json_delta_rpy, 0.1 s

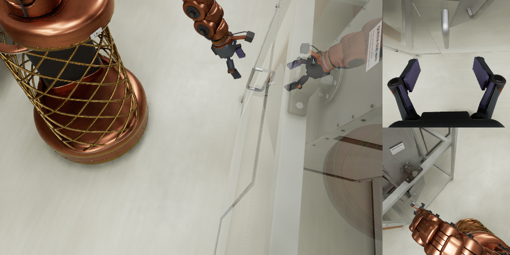R 434 520 613, 43 42 -80, 70 -71 0, 86. Camera 880 4 1421, -36 26 -90, 52 85 4

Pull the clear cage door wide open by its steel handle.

{"arm": {"position": {"x": 8.2, "y": 8.6, "z": -7.5}, "grip": 0.48}}
